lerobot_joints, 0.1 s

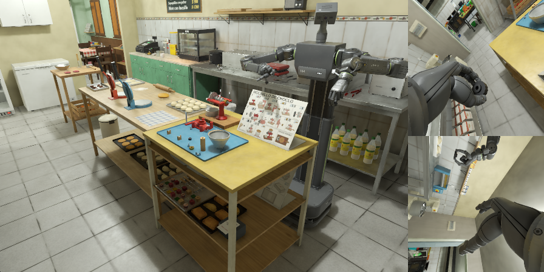R joints 63 57 -74 125 -27 -23 38, 554 -73 399, 97 17 -19, -7 89 44, 81, tips 12 -10 103, 20 90 104, 5 90 105, -8 34 56, -18 33 50. L joints 82 72 -74 107 68 -68 36, 545 338 328, 0 0 -100, -100 4 0, 29, tips 13 -18 104, 20 -59 106, 5 -60 105, -8 -36 47, -18 -35 43. Torso joints 897. Base. Camera 1901 839 765, -62 -67 -42, -72 69 -3
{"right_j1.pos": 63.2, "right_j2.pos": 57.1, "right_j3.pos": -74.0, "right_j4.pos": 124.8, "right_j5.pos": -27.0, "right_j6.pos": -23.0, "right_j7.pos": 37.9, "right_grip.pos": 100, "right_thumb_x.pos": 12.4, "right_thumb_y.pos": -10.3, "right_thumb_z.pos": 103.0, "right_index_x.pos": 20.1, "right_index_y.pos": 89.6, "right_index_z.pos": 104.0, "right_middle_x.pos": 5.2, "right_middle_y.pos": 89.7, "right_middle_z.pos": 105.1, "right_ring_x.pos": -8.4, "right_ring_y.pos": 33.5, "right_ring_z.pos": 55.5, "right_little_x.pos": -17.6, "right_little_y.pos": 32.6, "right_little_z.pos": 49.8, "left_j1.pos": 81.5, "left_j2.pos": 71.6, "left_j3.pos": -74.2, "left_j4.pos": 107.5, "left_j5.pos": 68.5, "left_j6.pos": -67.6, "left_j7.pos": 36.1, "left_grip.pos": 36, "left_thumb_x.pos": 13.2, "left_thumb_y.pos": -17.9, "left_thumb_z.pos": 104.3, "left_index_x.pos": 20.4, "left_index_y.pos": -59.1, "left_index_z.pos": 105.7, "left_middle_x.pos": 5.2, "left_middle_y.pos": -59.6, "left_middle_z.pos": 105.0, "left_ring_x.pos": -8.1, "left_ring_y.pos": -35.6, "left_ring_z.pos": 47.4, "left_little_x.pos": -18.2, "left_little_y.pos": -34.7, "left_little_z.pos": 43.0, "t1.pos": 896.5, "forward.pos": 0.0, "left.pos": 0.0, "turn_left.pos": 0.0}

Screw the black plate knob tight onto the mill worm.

{"right_j1.pos": 62.6, "right_j2.pos": 57.7, "right_j3.pos": -73.4, "right_j4.pos": 125.0, "right_j5.pos": -27.5, "right_j6.pos": -22.6, "right_j7.pos": 38.5, "right_grip.pos": 100, "right_thumb_x.pos": 12.4, "right_thumb_y.pos": -10.4, "right_thumb_z.pos": 103.0, "right_index_x.pos": 20.0, "right_index_y.pos": 88.7, "right_index_z.pos": 104.0, "right_middle_x.pos": 4.9, "right_middle_y.pos": 89.9, "right_middle_z.pos": 105.2, "right_ring_x.pos": -8.4, "right_ring_y.pos": 33.5, "right_ring_z.pos": 55.5, "right_little_x.pos": -17.8, "right_little_y.pos": 32.3, "right_little_z.pos": 49.1, "left_j1.pos": 81.7, "left_j2.pos": 71.3, "left_j3.pos": -74.2, "left_j4.pos": 107.9, "left_j5.pos": 68.2, "left_j6.pos": -68.0, "left_j7.pos": 36.7, "left_grip.pos": 17, "left_thumb_x.pos": 14.0, "left_thumb_y.pos": -27.3, "left_thumb_z.pos": 102.4, "left_index_x.pos": 19.7, "left_index_y.pos": -53.6, "left_index_z.pos": 104.6, "left_middle_x.pos": 5.2, "left_middle_y.pos": -54.8, "left_middle_z.pos": 103.7, "left_ring_x.pos": -8.2, "left_ring_y.pos": -35.3, "left_ring_z.pos": 47.6, "left_little_x.pos": -17.9, "left_little_y.pos": -34.7, "left_little_z.pos": 43.0, "t1.pos": 896.5, "forward.pos": -4.2, "left.pos": -21.0, "turn_left.pos": 0.5}
